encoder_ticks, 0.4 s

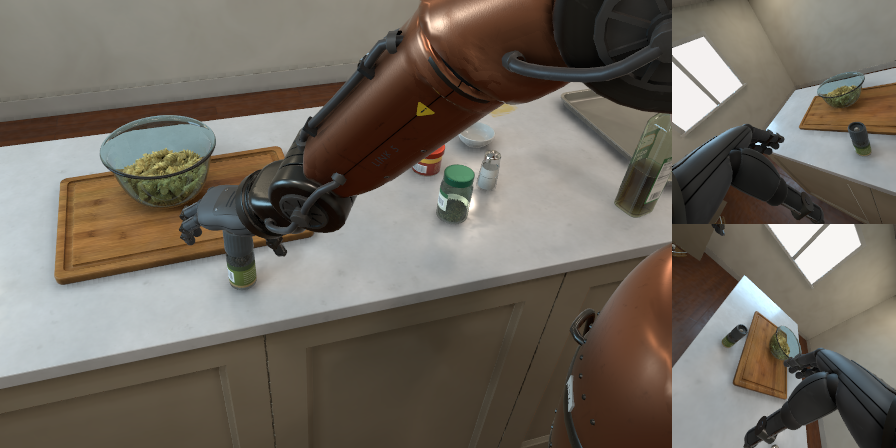R joints -4 29 -9 108 -12 5 -16, 554 -180 333, 5 -3 -100, 95 30 4, 81, tips 13 -10 103, 18 89 104, 3 90 105, -11 90 102. L joints -2 36 -9 108 3 -9 2, 585 167 305, 15 -29 -95, -98 -19 -10, 81, tips 13 10 103, 18 -89 104, 3 -89 105, -11 -90 102. Torso joints 382. Camera 250 555 765, 36 -66 -66, -87 -49 2
2003,2379,1948,3275,1906,2104,1871,81,13,-10,103,18,89,104,3,90,105,-11,90,102,2022,2453,1950,3277,2085,1943,2068,81,13,10,103,18,-89,104,3,-89,105,-11,-90,102,382

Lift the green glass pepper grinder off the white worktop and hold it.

2230,2408,2204,3253,1849,2137,1704,81,13,-10,103,18,89,104,3,90,105,-11,90,102,2187,2589,2130,3269,2036,1730,2186,81,13,10,103,18,-89,104,3,-89,105,-11,-90,102,382
